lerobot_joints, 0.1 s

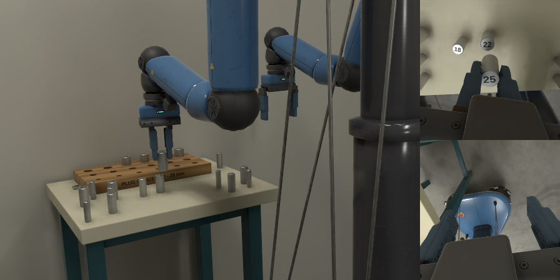R joints -4 17 96 0 -113 4, 525 -182 140, 0 0 -100, 0 -100 0, 94. L joints 7 -6 117 0 -111 -20, 389 252 102, 0 0 -100, -22 -98 0, 24. Torso joints 807. Base. Camera -715 649 358, 89 -42 -19, -44 -90 -5
{"right_j1.pos": -4.3, "right_j2.pos": 16.7, "right_j3.pos": 96.1, "right_j4.pos": 0.0, "right_j5.pos": -112.8, "right_j6.pos": 4.3, "right_grip.pos": 100, "left_j1.pos": 7.0, "left_j2.pos": -5.7, "left_j3.pos": 116.6, "left_j4.pos": 0.3, "left_j5.pos": -110.9, "left_j6.pos": -19.7, "left_grip.pos": 26, "t1.pos": 807.4, "forward.pos": 0.0, "left.pos": 0.0, "turn_left.pos": 0.0}

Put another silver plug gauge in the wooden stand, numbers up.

{"right_j1.pos": -4.2, "right_j2.pos": 16.6, "right_j3.pos": 96.3, "right_j4.pos": 0.0, "right_j5.pos": -112.9, "right_j6.pos": 4.2, "right_grip.pos": 100, "left_j1.pos": 8.4, "left_j2.pos": 2.3, "left_j3.pos": 108.2, "left_j4.pos": 0.2, "left_j5.pos": -110.2, "left_j6.pos": -21.2, "left_grip.pos": 0, "t1.pos": 807.4, "forward.pos": 0.0, "left.pos": 0.0, "turn_left.pos": 0.0}
